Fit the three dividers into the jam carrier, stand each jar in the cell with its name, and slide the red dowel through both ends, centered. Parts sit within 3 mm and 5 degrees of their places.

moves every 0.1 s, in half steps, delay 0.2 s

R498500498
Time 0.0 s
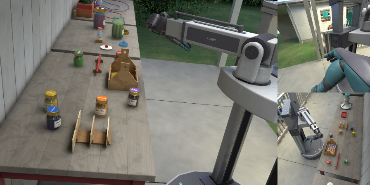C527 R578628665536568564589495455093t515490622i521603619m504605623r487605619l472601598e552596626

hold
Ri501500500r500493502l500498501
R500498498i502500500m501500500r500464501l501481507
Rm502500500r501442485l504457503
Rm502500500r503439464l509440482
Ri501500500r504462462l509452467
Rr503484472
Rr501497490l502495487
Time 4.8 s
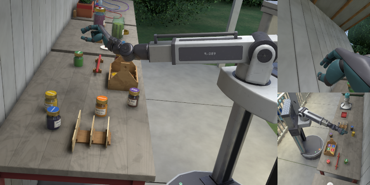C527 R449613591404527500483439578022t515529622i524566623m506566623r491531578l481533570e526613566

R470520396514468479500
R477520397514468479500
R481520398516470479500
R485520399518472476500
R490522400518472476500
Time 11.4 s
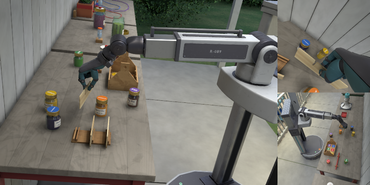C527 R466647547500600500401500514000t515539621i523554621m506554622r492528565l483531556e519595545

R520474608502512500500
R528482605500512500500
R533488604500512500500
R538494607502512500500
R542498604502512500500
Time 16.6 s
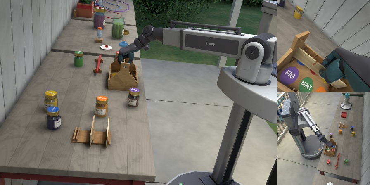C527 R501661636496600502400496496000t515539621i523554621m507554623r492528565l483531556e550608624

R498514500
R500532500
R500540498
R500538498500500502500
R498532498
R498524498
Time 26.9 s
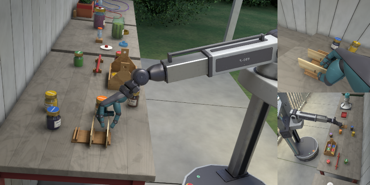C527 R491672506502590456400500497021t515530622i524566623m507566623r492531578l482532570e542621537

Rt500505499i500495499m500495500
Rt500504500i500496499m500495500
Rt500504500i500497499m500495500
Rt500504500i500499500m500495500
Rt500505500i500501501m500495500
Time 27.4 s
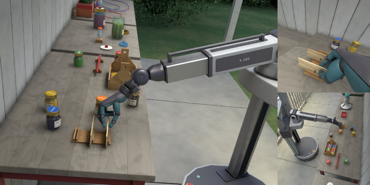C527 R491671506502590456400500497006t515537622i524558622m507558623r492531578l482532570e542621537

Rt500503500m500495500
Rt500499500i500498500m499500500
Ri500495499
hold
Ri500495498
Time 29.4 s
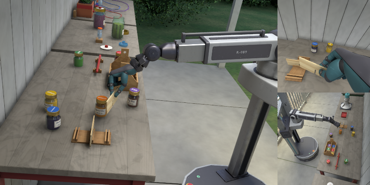C527 R495647536487589457404500528000t515540622i524555621m506554623r492528567l483530558e555599556

R511446594498530500500r500501497
R512450595498530500500
R510456600500532500500
R511464604500534502500
R511474604500536502500
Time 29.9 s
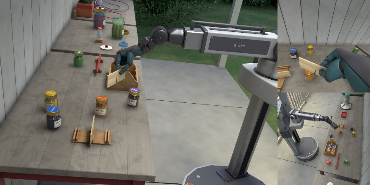C527 R498632561474589461416499554000t515540622i524555621m506554623r492529564l483531557e561588569

R512484606500536502500
R512492608500536500500
R512498608500536500500
R510502608500536500500
R510504606500536502500
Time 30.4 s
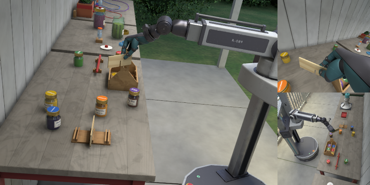C527 R502627593461588472440499580000t515540622i524555621m506554623r492529564l483531557e565585583

R510508606500536502500
R512518606500536500500
R509528602500534500500
R508540596500532500500
R509550590500530500500
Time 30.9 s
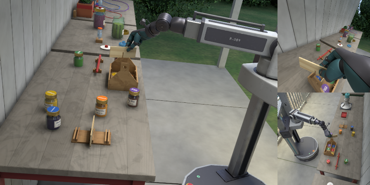C527 R505630621453587485468499595000t515540622i524555621m506554623r492529564l483531557e564588596

R508558584500528500500
R506562576500526502500
R504566562500522502500
R503568546500516500500
R501562526500510498500
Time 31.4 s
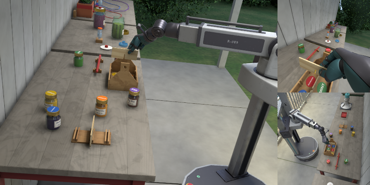C527 R507645643449586496491500600000t515540622i524555621m506554623r492529564l483531557e561600608

R500550512502506498500
R500528502
hold
R498500498500500500500
R498500498
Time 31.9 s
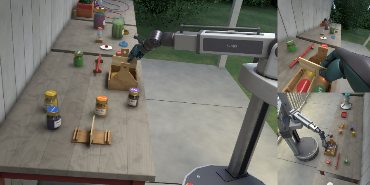C527 R508655647450587499496500600000t515540622i524555621m506554623r492529564l483531557e560609611

hold
R497502496506500501500
R495504495513500502500
R497510494
R497516496
R498520498
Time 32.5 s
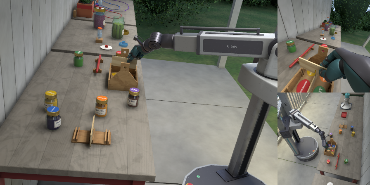C527 R507656647449586503496494600000t515540622i524555621m506554623r492529564l483531557e560611608

R500520498
R504512499
R506506499501498496500
R498506498501498486500
R487510498502500477500
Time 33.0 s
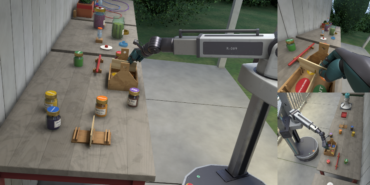C527 R508660647449586503496494600000t515540622i524555621m506554623r492529564l483531557e560614608

R489508498501500482500
hold
hold
Rt502512495m500492496
R498500498
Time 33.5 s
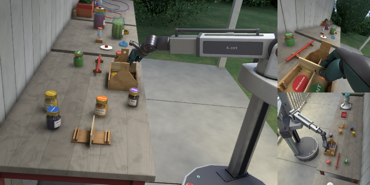C527 R507662647460592503495494600000t515540622i524555621m506554623r492529564l483531557e555613608

hold
hold
R498500498
hold
hold
hold
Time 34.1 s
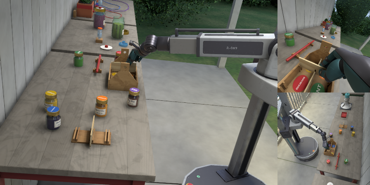C527 R507662647460592503495494600000t516539622i524554621m507554623r492529564l483531557e555613608

R500512498500502502500
R500524498501502504500
R500530498501500504500
R502530500501500504500
R500528500
R500524500500500502500
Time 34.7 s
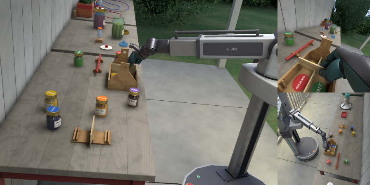C527 R507667647457590504496494600000t516539622i524554621m507554623r492529564l483531557e556619608

R500518498i499497499
R500512498
R500508498
hold
hold
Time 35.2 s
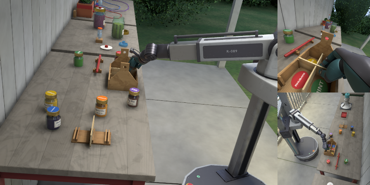C527 R507672647456590504496493600000t516540622i524554621m507554623r492529564l483531557e556623608

R498500498t501509497i499497499m499494497
Rt500503499i500499500m499498499r500500499
R500498498t500499500i500501500m500501500r500500501l500500501
Rr499500500l499500500
Rt500499500m500501500r500500499l500500499
Ri500501500r500500499l501500500
Rt500497500i500503501m500503500l501500500
Rt500494500i500507502m500507500r500500503l500499504
Rt500491500i500509502m500510500l500500505
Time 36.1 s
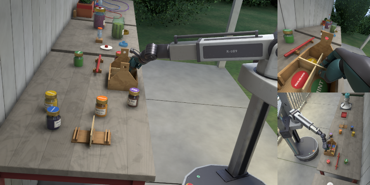C527 R508671646456590504496493600005t516537622i524557622m507556623r492529564l483531556e556622608

Rt499494500r499501509l500501509
Rl500501505
Ri500501500r499501504l500500506
Rm499500500r500501503l500500505
R498486498r500501503l500501506
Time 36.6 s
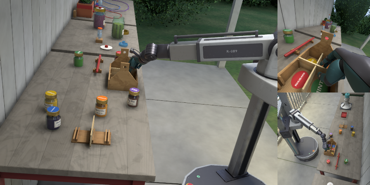C527 R508671646456590504496493600022t515529622i524566623m507566623r492530574l482531565e556622608

R495462495r500501503l500501502
R480446479500494500500l500501502
R457444455500484500500l500501502
R437448436498478500500
R430454428498476500500
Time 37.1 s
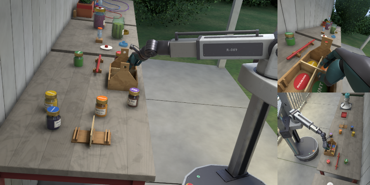C527 R503662642456590502490494599022t515529622i524566623m506566623r492531578l482532570e554614605

R429458424500474500500
R432460417500472500500
R441468411498470498500
R451474403498468498500
R464482395498466500500
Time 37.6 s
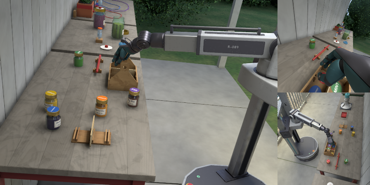C527 R487651623458590492470494595022t515529622i524566623m506566623r492531578l482532570e543605595

R477490390498466500500
R486496391498464498500
R489498388498462498500
R491500388498462500500
R493502387498464500500
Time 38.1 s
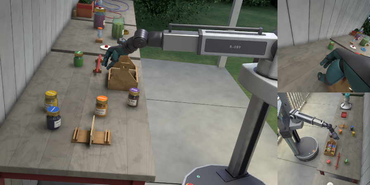C527 R480648594464591478442496581022t515529622i524566623m506566623r492531578l482532570e541602580

R493502387498464498500
R491502388498464498500
R491502388498464498500
R491502388498462498500
R491500388498462498500
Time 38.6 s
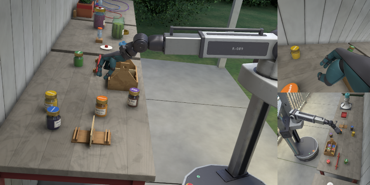C527 R478648564474591467418497558022t515529622i524566623m506566623r492531578l482532570e540602565

R491500388498464498500
R491502386498464498500
R491502386498464498500
R492504390498464498500
R491506388498462498500
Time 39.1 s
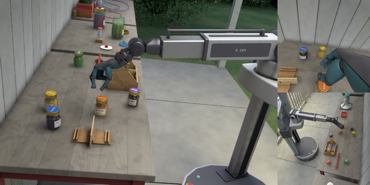C527 R476648533488591460404499528022t515529622i524566623m506566623r492531578l482532570e534601550

R495518395498466498500
R501540416498474498500
R504556444498482498500
R503558473498490498500
R501542494
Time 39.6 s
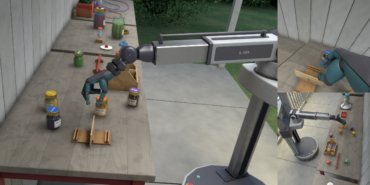C527 R476655506501590457400501498022t515529622i524566623m506566623r492531578l482532570e527607536

R500520500
hold
hold
hold
hold
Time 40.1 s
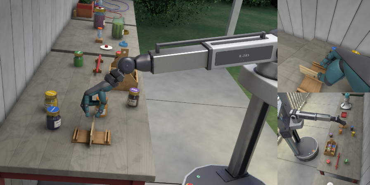C527 R476661505502590456400501496022t515529622i524566623m506566623r492531578l482532570e527612536

hold
R500500502
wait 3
R498516502
R498532502
R500538500500500502500
R500538500
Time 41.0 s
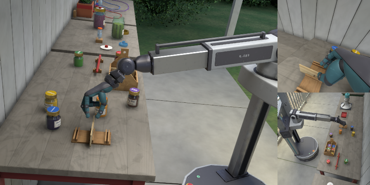C527 R476665505502590456400501497022t515529622i524566623m506566623r492531578l482532570e527615536

R500534500
R498528500
R500518500
hold
hold
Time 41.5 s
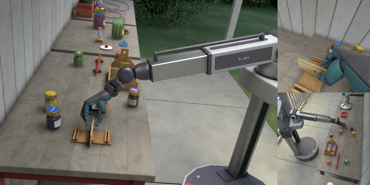C527 R476672505502590456400500496022t515529622i524566623m506566623r492531578l482532570e527622536

hold
Rt500505500i500495500m500496500
Rt500506500i500494499m500494500
Rt500506500i500494499
Rt500505500m500494500
Rt500505500m500494500
Rt500505500i500498500m500494500
